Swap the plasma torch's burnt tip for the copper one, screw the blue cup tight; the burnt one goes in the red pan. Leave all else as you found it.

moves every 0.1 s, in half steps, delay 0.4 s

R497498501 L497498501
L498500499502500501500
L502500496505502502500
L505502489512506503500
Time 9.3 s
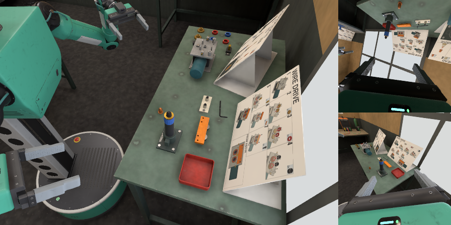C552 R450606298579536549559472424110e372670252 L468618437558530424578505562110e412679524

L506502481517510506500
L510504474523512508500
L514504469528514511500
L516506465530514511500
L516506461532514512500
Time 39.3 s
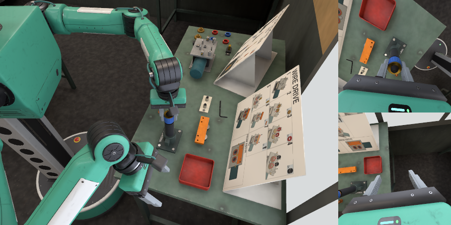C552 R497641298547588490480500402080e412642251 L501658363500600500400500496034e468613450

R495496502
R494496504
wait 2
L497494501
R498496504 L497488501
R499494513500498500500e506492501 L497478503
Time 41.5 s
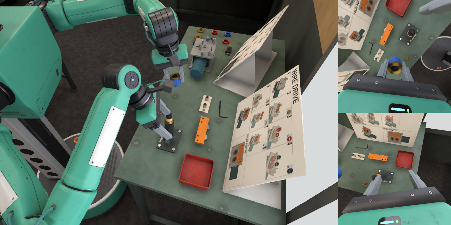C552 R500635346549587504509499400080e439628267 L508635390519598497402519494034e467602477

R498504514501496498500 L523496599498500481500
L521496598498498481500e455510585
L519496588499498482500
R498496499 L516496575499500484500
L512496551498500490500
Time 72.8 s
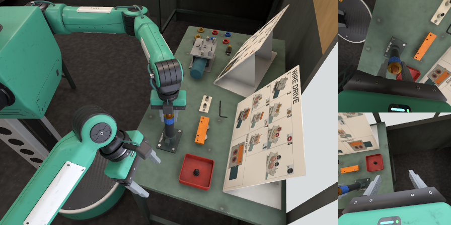C552 R490636302546588487473500404081e409627246 L501659363500600500599500486035e468612450

L498498505499612497500
L498498504499610497500
L498498504499610497500
L498498504499612497500
L498498504499612497500
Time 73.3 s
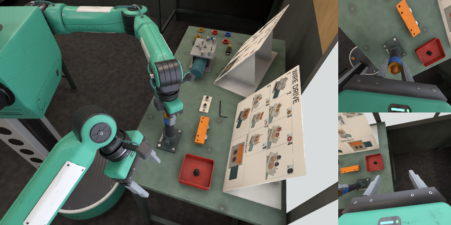C552 R490636302546588487473500404081e409627246 L501659363499600500538501408035e468611450

L498498504499610497500
L498498504501602498500
L497498503500564500500
L497498503498524499500
hold
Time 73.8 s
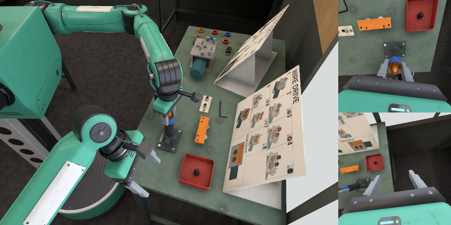C552 R490636302546588487473500404081e409627246 L501659363500600500440500420035e468610450

hold
L497498503500498500510
L497498503500498500508
hold
hold
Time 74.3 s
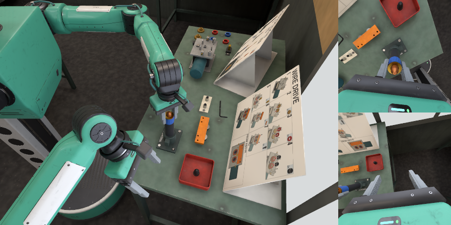C552 R490636302546588487473500404081e409627246 L501659363500600500414500450035e468610451

L499498502498492499500
L499498502498454499500
L497498501500414500500
L497498501500394500500
L497498501500390500500
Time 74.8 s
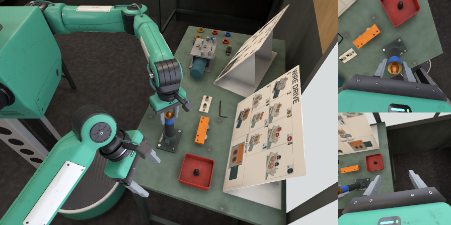C552 R490636302546588487473500404081e409627246 L501659364500600500414500449043e468610451

L498498504500390500500
L498498504498390499500e501510498
Re502500501 L497498503498390499500
L497500503499390502500
L497500501499390502500
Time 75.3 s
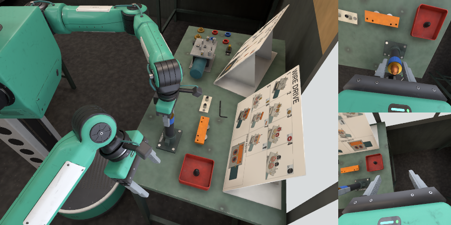C552 R490636302546588487473500404081e409627246 L501659363500600501482501402043e468610450

L500494500498390499500
L497498503500390500500
L497498503500390500500
L497498501500390500500
L499498502498390499500
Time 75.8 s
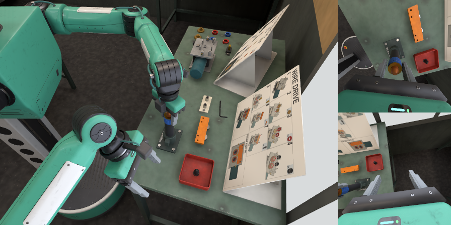C552 R490636302546588487473500404081e409627246 L501659363500600500575500434043e468612450

L498498504498390499500
L498498504500390500500
L497498503500390500500
L497498501500390500500
L497498501498390499500
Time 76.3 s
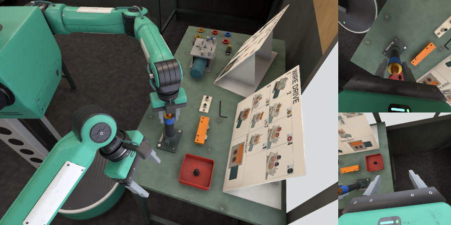C552 R490636302546588487473500404081e409627246 L501659363500600500595500532043e468612450

L497498501498390499500
L498498504500392500500
L498498504499392502500
L497498501500390500500
L497498503500390500500
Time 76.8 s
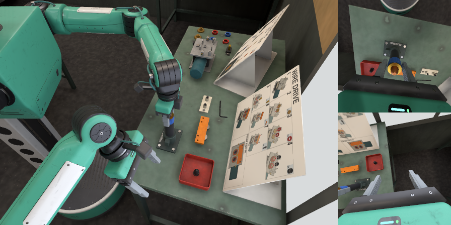C552 R490636302546588487473500404081e409627246 L501659363500600500521500598043e468613450

L497498503500390500500
L498498504500390500500
L499498502498390499500
L497498501498398499500
L497498503499436502500
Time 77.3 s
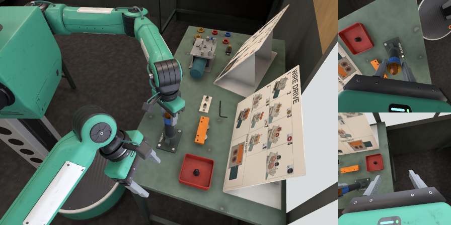C552 R490636302546588487473500404081e409627246 L501659363500600500427500568043e468613450

L497498501499476502500
L499498502500496500500
L498498504501502498460
L497498503500502500460
L497498503500500500464
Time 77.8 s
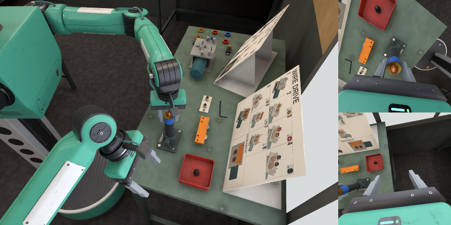C552 R490636302546588487473500404081e409627246 L501659363500600500400500495043e468613450

hold
L497498503500508500500
L497498503500546500500
L497498503500588500500
L497498503500606500500
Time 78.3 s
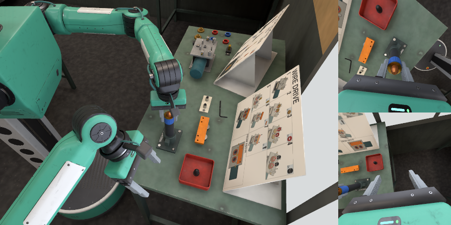C552 R490636302546588487473500404081e409627246 L501659363500600500400500494035e468613450

L495498502500610500500
L495498502500612500500
L495498502500612500500
L495498502501612498500
L495498502501612498500
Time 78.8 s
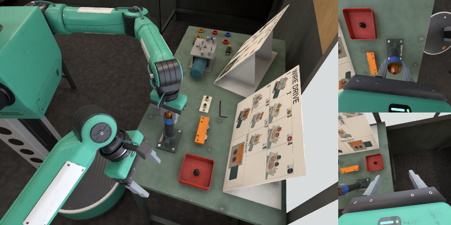C552 R490636302546588487473500404081e409627246 L501659363500600500416500555035e468613450

L494498504501612498500
L494498504501612498500
L494498504501612498500
L494498504501612498500
L496498505501610498500
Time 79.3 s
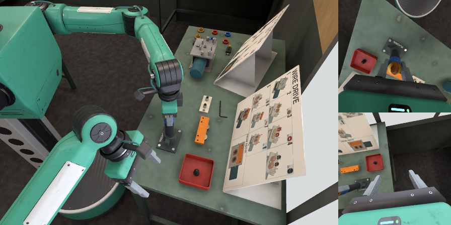C552 R490636302546588487473500404081e409627245 L501659363500600500505500600035e468612450

L496498505501610498500
L496498505501612498500
L496498505499612497500
L496498505499612497500
L498498505499612497500
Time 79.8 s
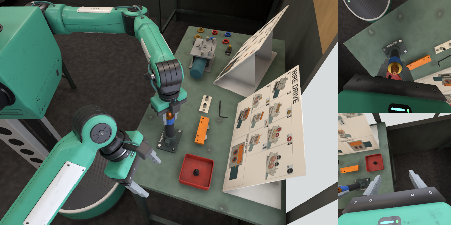C552 R490636302546588487473500404081e409627245 L501659363499600500588501547035e468611450

L498498505501610498500
L498498505501610498500
L498498505501612498500
L498498505501612498500
L498498505501610498500
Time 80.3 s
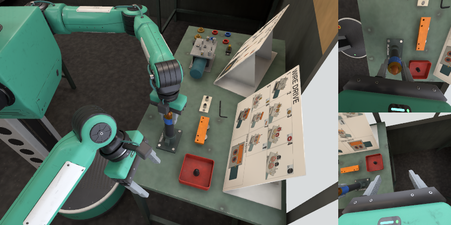C552 R490636302546588487473500404081e409627246 L501659363500600500585500447035e468611450

L498498504501610498500
L498498504501612498500
L498498504501612498500
L498498504501610498500
L498498504498602499500
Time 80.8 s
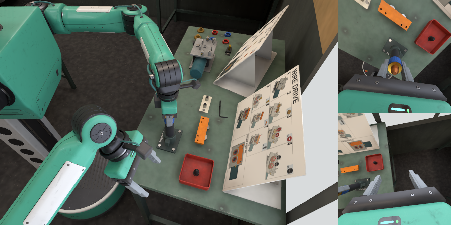C552 R490636302546588487473500404081e409627246 L501659363500600500499500400035e468610450

L498498504498564499500
L497498503499524497500
hold
hold
L497498503500500500500
